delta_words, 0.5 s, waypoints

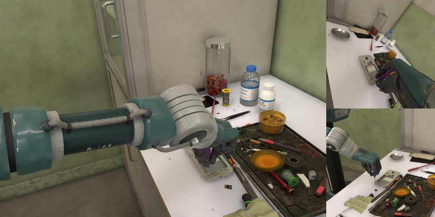R 64 385 456, 3 99 13, 56 -12 82, 0, tips 15 40 124, 24 56 126, 6 51 125, -10 41 61, -21 40 55. Camera 447, -4 49 87, 100 8 0

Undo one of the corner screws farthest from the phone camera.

R away 4 cw 29t500503499i499497499m500500500r500500500l501500500
